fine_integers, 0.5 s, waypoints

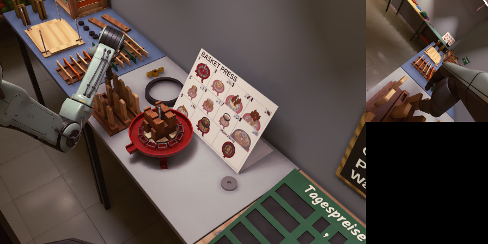R 365 487 147, 15 9 -98, -44 90 1, 17, tips 20 31 149, 21 81 150, 8 53 90, -13 48 80. Base. Camera 371 -739 1103, 17 68 -72, 97 -23 0
36537,48723,14656,-6652,28973,782,1709,1966,3084,14854,2050,8143,14999,782,5262,8965,-1340,4845,7992,0,0,0

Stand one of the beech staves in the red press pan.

36599,48551,14207,-6616,28886,856,1764,1965,3078,14841,2048,8176,14981,834,5267,8972,-1333,4811,7959,-24,0,1
